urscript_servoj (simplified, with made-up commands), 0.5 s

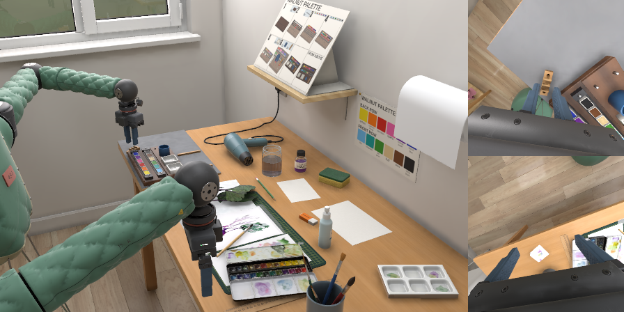R joints 98 85 -82 110 96 -104 25, 608 -607 191, 0 0 -100, 0 100 0, 110. L joints 88 87 -87 133 91 -90 -92, 516 447 56, 0 0 -100, 68 -74 0, 27. Torso joints 459. Base. Camera 483 -1450 857, 21 88 -43, 97 -24 -2
right: servoj([1.7088, 1.4884, -1.4378, 1.9133, 1.6732, -1.8186, 0.4384])
right: rq_move(0)
left: servoj([1.5371, 1.5180, -1.5179, 2.3176, 1.5817, -1.5789, -1.6000])
left: rq_move(193)
set_torso([0.459])
set_base([0.000, 0.000, 0.0000])

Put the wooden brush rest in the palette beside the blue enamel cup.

left: servoj([1.4977, 1.5157, -1.5368, 2.3152, 1.5409, -1.5378, -1.5997])
set_base([0.000, 0.000, -0.0004])
